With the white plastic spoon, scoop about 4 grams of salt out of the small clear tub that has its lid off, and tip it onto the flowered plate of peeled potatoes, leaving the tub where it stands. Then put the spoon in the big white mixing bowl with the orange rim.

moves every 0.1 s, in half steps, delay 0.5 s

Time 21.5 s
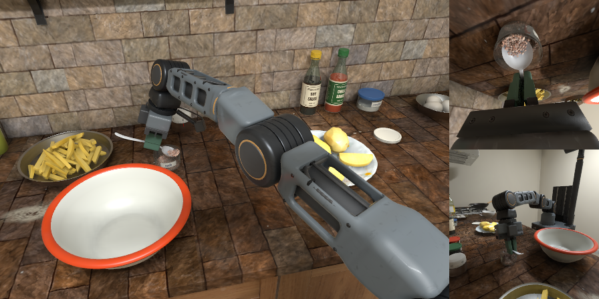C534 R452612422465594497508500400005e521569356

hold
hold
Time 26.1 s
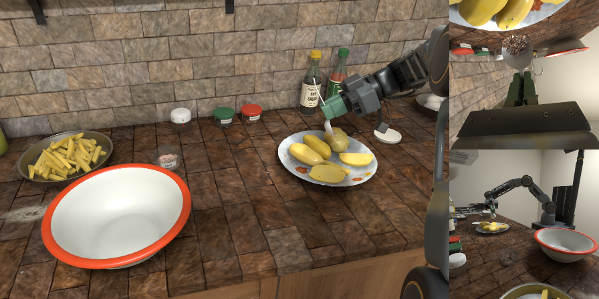C534 R559589424411546500500500400005e582531349

hold
R500500500
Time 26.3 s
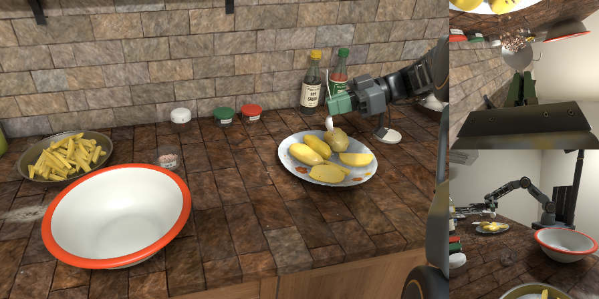C534 R561586424404528500500500400005e585534350

hold
hold
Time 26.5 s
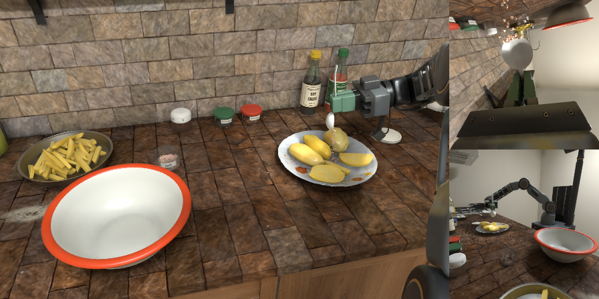C534 R563583424401516501499500400005e587536352

hold
hold
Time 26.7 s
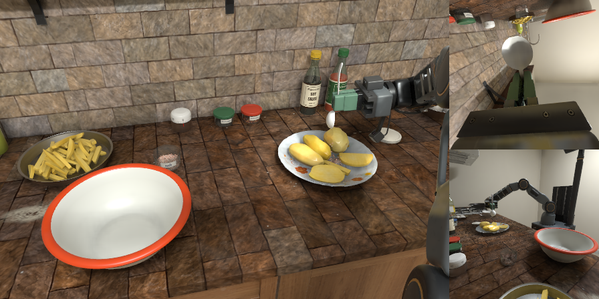C534 R563583424401511501499500400005e588538352

R492496497499500494500
R481494494498500483500
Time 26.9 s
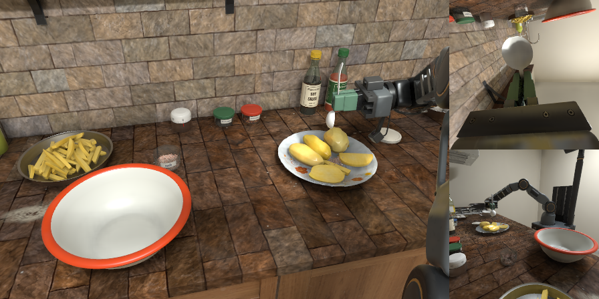C534 R563583424401511501499500400005e588538353

R466492486500500469500
R452490479501500457500
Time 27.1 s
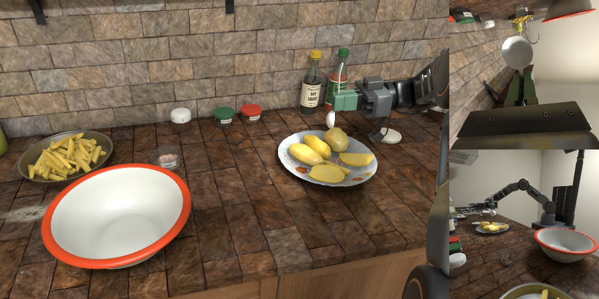C534 R563583424401511501499500400005e588538353

R431490470501500448500
R413494461499500445500
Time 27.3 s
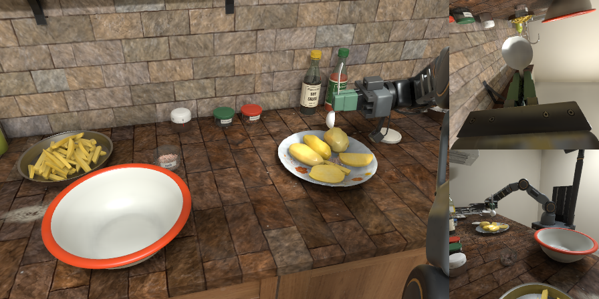C534 R563583424401511501499500400005e588538353

R402498453499500445500
R400502447500500451500
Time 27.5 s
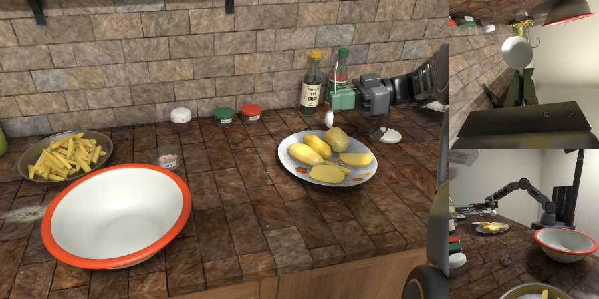C534 R561582423402519500499499400005e587536351

R399506446499500458500
R395508443499500462500
